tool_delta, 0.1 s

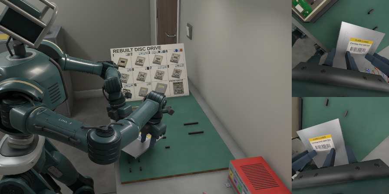R -15 675 891, -17 97 15, 73 23 -65, 33. L -109 678 971, 18 97 -15, 73 -24 -64, 33. Base. Camera 762, -2 47 88, 100 3 0

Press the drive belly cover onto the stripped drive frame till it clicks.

R527460510504505517497 L546480492496496518497 B500500500
